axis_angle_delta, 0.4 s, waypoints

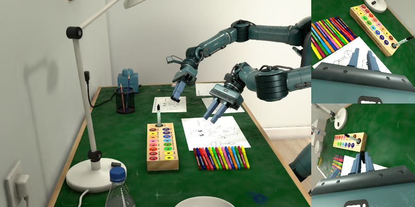R 618 -55 112, 41 63 -65, 44 -77 -46, 12. L 499 109 84, 63 43 -65, 65 -74 14, 24. Base. Camera 624 1404 594, 5 -94 -33, -100 -3 -4

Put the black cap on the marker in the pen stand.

right position: 2.0 4.4 3.3; rotation: 0.29 -0.89 0.35 32.6; gripper: 0.0
left position: -7.2 1.9 -0.7; rotation: 0.04 0.19 0.98 33.0
base: 0.0 0.0 0.0
